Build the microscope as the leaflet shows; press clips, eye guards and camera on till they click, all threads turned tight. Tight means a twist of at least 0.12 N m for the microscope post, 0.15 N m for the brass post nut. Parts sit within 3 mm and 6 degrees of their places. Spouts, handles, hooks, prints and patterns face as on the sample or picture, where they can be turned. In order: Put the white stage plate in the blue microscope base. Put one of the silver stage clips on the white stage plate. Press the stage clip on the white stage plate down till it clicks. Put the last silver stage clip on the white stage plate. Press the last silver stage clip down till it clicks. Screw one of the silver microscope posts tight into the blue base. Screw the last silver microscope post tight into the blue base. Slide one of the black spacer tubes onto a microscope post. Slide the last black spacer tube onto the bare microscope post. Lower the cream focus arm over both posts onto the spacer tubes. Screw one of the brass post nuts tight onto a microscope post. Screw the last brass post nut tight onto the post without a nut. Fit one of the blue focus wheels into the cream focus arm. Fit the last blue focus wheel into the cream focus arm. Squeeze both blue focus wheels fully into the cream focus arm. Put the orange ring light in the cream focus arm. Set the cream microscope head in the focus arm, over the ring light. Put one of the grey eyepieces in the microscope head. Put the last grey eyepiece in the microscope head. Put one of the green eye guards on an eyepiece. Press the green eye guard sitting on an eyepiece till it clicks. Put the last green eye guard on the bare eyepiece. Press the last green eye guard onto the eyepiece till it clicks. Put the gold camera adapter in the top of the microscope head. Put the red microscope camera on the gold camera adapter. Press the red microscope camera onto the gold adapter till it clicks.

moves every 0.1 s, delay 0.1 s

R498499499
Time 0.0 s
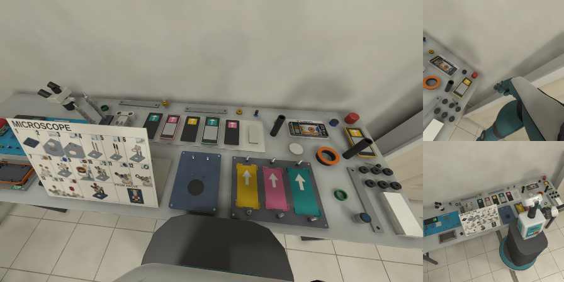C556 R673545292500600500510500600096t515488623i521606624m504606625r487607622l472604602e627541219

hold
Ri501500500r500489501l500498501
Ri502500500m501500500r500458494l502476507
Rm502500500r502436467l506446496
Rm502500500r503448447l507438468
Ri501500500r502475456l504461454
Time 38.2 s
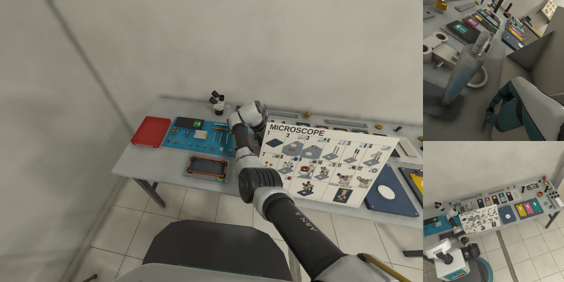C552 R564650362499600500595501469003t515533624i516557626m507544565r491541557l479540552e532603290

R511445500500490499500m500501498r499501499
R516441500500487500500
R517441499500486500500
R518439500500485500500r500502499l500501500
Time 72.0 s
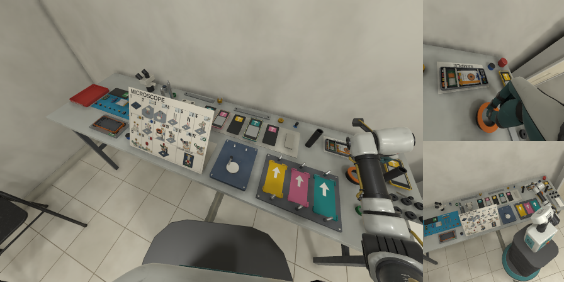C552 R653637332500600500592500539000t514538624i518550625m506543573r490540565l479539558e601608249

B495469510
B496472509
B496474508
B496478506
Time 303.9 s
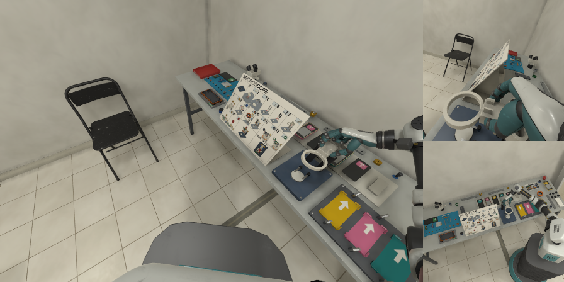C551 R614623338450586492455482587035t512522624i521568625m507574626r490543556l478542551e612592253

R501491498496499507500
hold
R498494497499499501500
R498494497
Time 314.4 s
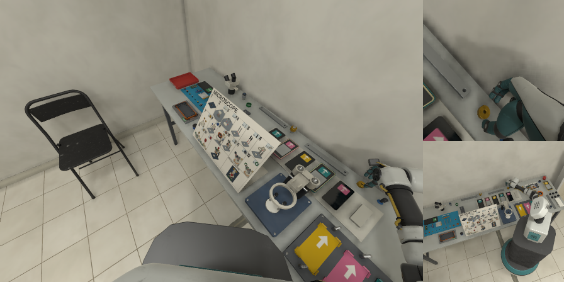C551 R672659322500600500565500576044t515517625i524577626m507575625r490540566l479539559e610602237

hold
R501508500
R501517500m499503501
R500523500500501500500
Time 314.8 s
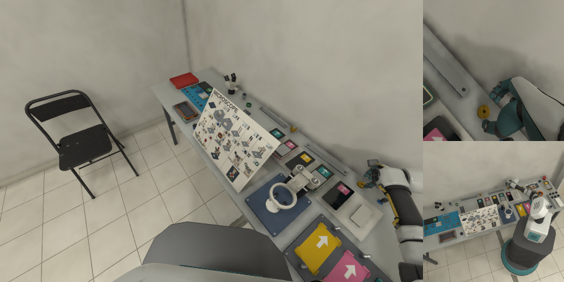C551 R672662322500600500565500576044t515517625i524577626m507575625r490540566l479539559e608604239

R500520501m499504500
R500512501m499504500
Rm499505500
hold
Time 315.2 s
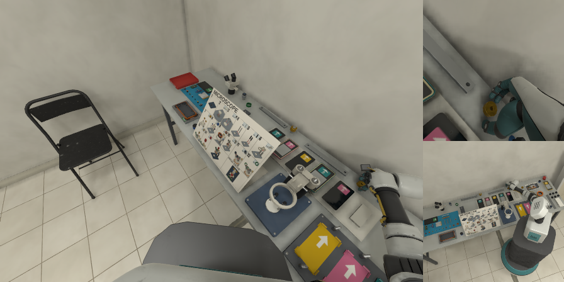C551 R672668322501600501566499575044t515517625i524577626m506575626r490540566l479539559e606606241

Rm500506500
hold
Rt500505500i500494500m500496500
Rm500495500
Rt500505500i500494500m500495500
Rt500505500i500494500m500494500
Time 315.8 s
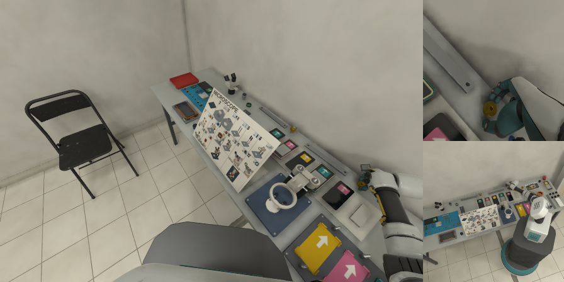C551 R672668322501600500566499575037t515519625i524572626m506571626r490540566l479539559e606606242

Rt500505500i500494500m500495500
Rt500506500i500494500m500495500
Rt500506500i500494500m500494500
Rt500507500i500494500m500495500
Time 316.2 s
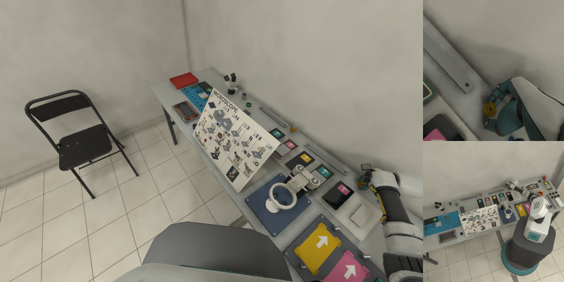C551 R672668322500600500566500575028t515523625i524566626m506566626r490540566l479539559e606606242

Rt500502499i499499499m500497499
Rt500507499i499497499
Rt501510497i499496498m500497498r500500497l501500498
hold
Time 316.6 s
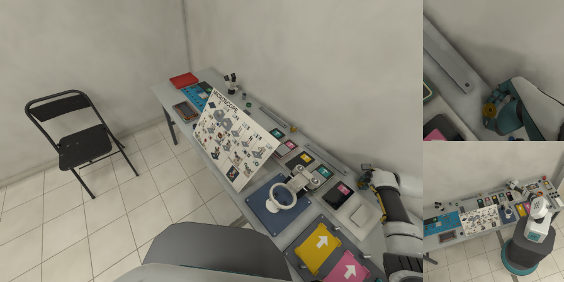C551 R672668322500600500566500575026t515523625i524564626m506564625r490540566l479539559e606606242

Rt501510498r500500497l501500497
Rr500500497
Rr500500497l500500498
hold
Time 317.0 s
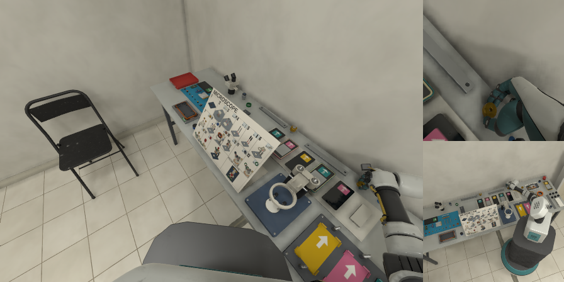C551 R672668322500600500566500575025t515524625i524564625m506564625r490540561l479539556e606606242

Rr500501498l500501498
hold
R499493500
R499487500r499501498l500501499
R500477499
R499472499
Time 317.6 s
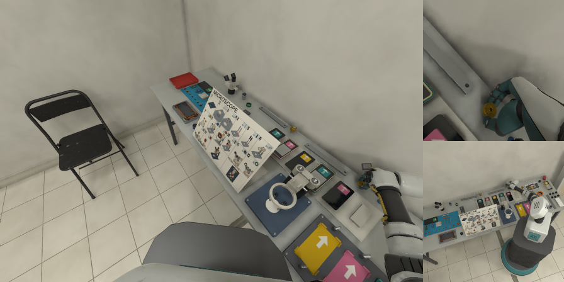C551 R672667322500600500566500575025t515524625i524564625m506564625r490541559l479540554e606605241

R498471499
R498475500
R499484499
hold
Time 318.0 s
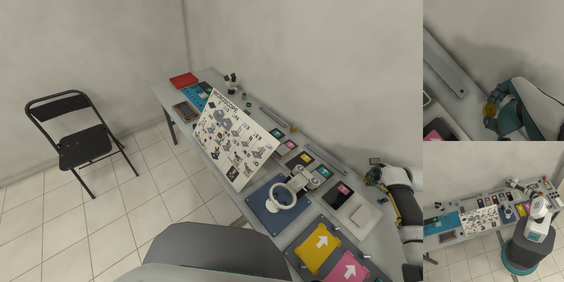C551 R672656322501600500566500575025t515524625i524564625m506564625r490542558l478541553e611601236

hold
hold
R499496499
R499489499e499492502
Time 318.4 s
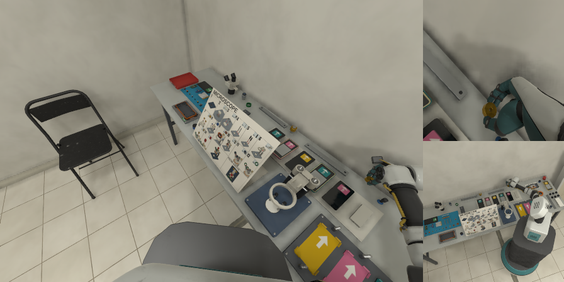C551 R672656322500600500566500575025t515524625i524564625m506564625r490542558l478541553e611600236

R499480499e498483503
R499471500e498475504
R498468499e499474503
R498471499e499475502
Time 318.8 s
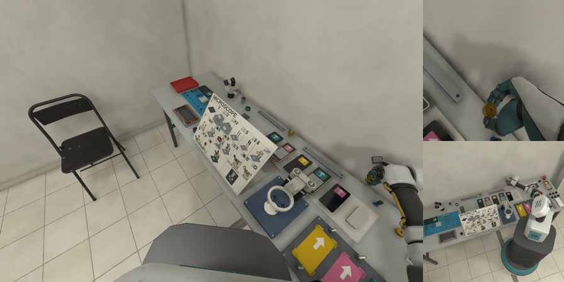C550 R672655324500600500566500575025t515524625i524564625m506564625r490542558l478541553e611602238

R499473499e499476503
R499476499e498477504
R499476500e498477504
R498477500e497478504
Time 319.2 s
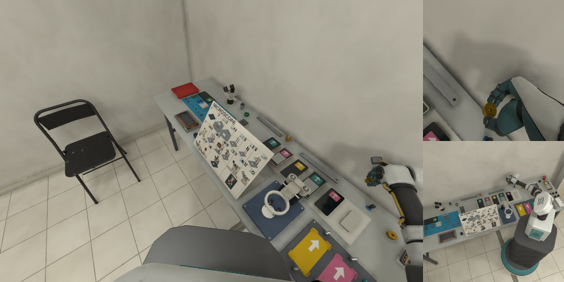C550 R672655325500600500566500575025t515524625i524564625m506564625r490542558l478541553e610601240

R498482499e496480505
R498490499
hold
hold
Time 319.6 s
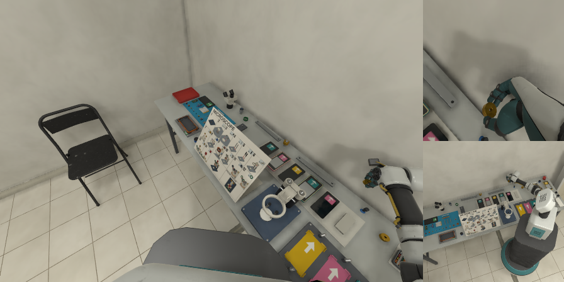C549 R672657326500600500566500575025t515524625i524564625m506564625r490542558l478541553e609602241

hold
hold
hold
R489494499500494500500
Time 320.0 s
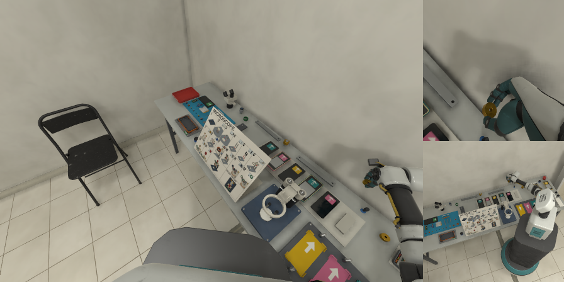C549 R672657326500600500566500575025t515524625i524564625m506564625r490542558l478541553e609602241

R478492499500488500500
R467490499500482500500
R463489499500480500500
R460489499500478500500
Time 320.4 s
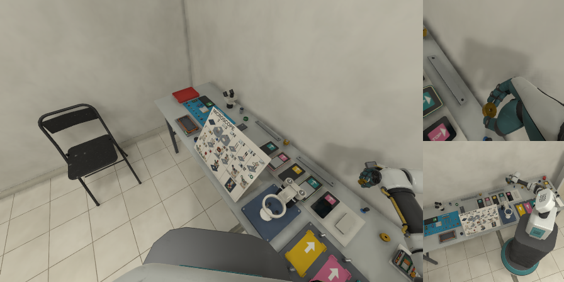C549 R662654325501600500550500587025t515524625i524564625m506564625r490542558l478541553e612599233

R459489499500478501500
R459489499500478501500
R460489500500478501500
R460488500500478500500
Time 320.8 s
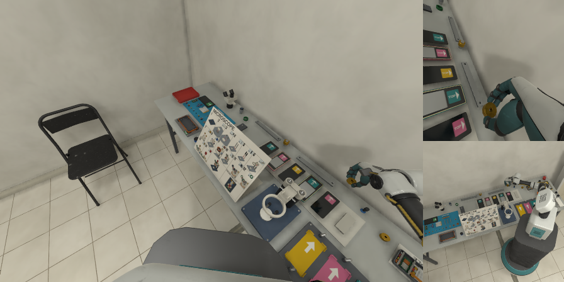C549 R649652325500600500527500596025t515524625i524564625m506564625r490542558l478541553e616594227

R460489500500478500500
R460489499500478500500
R460489499500478501500
R460489499500478501500
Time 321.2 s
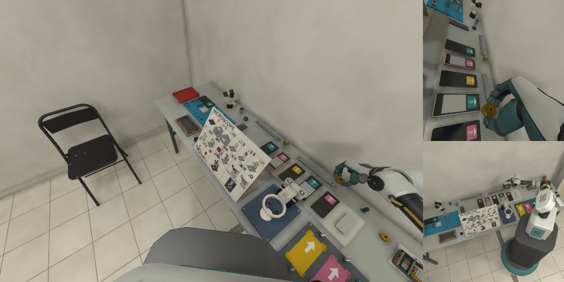C549 R634648325501600500498500600025t515524625i524564625m506564625r490542558l478541553e619587223

R460489500500478501500
R459489500500478500500
R460489500500478500500
R460489500500478500500
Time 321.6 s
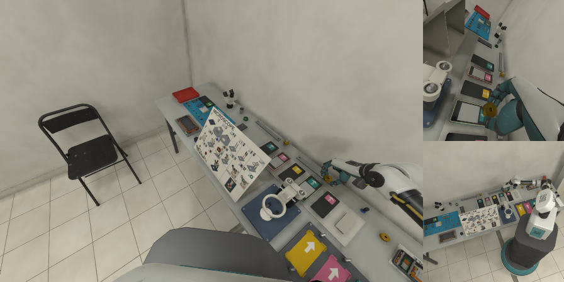C549 R619645325501600501469500595025t515524625i524564625m506564625r490542558l478541553e621584223

R460489500500478500500
R460489500500478500500
R460489500500478500500
R460490500499478501500
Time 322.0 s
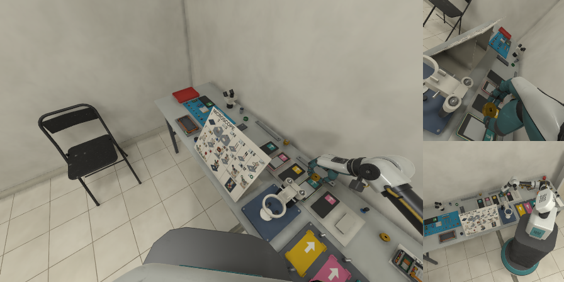C549 R603641325501600501440500580025t515524625i524564625m506564625r490542558l478541553e617591227

R461490500499478501500
R462490500500479500500
R466490500500481500500
R472492500500485500500
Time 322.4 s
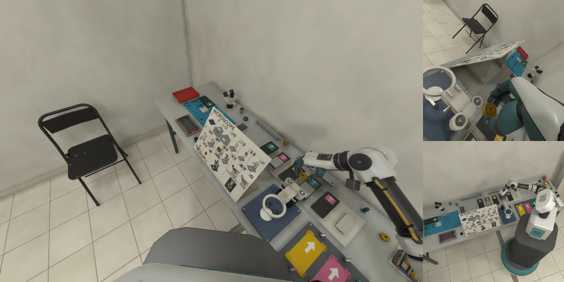C549 R589637324500600501420500560025t515524625i524564625m506564625r490542558l478541553e610602234

R480494500500490500500
R489496499500495500500
hold
hold
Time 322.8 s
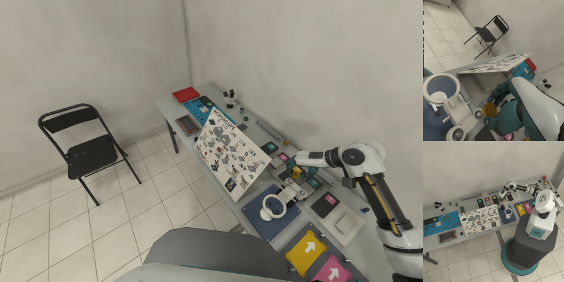C549 R584636324500600501415500552025t515524625i524564625m506564625r490542558l478541553e607606237

R499499500
hold
hold
R499508500501500501500t501512498i499493499m500494498r500501499l500500499
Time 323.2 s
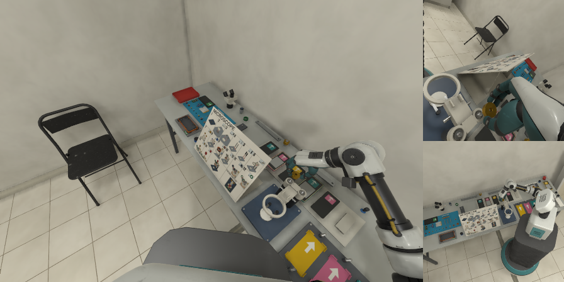C549 R584636324500600501415500552025t515524625i524564625m506564625r490542558l478541553e607606237

R500516499502499501500t501514497
R500520499503500501500i499493498r500501498l500501498
R500515500503500501500m499493498
R500509499
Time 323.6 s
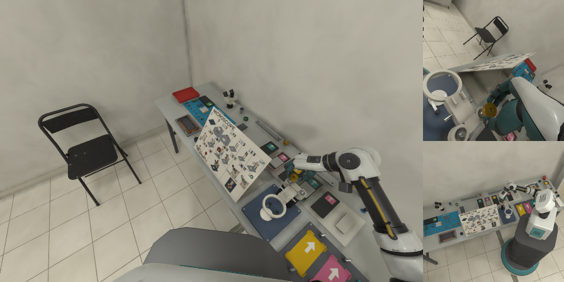C549 R584643324498600504415497552024t515524625i524564626m506564625r490543556l478542551e605608234

hold
R499499500
hold
hold
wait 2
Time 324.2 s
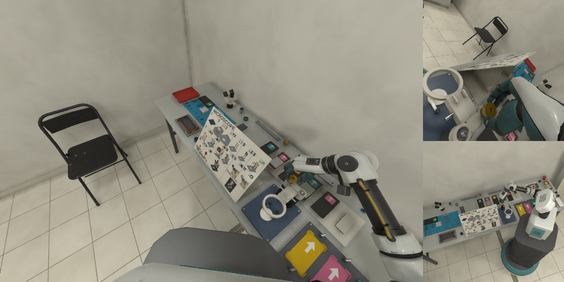C549 R584644324498600504415496552024t515524625i524564625m506563626r490543556l478542551e605608234

R498498501
R498499502
hold
hold
R499498500
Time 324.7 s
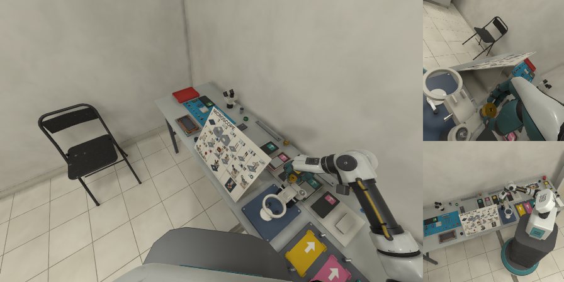C549 R584644325498600504415496552024t515524625i524564625m506563626r490543556l478542551e604609234

hold
R499498499501500500500
R499499499502499501500
R499500499
R499501500501499500500
R498502500
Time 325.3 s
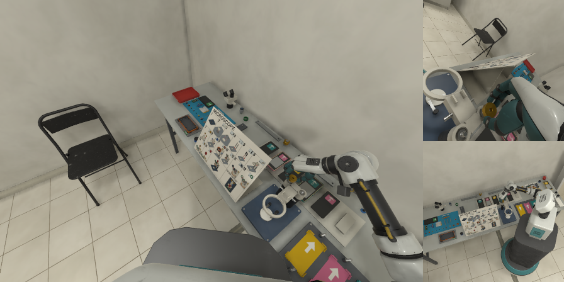C549 R584644324497600506414494551024t515524625i524564625m506563626r490543556l478542551e605608233

R498503500
R499504500
R499504500
R499503500
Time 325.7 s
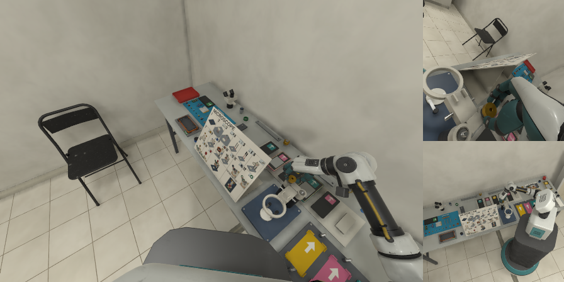C549 R584646325497600506414495551024t515524625i524564625m506563626r490543556l478542551e604610233

R499503500
R499503500
R499503500
R499502500
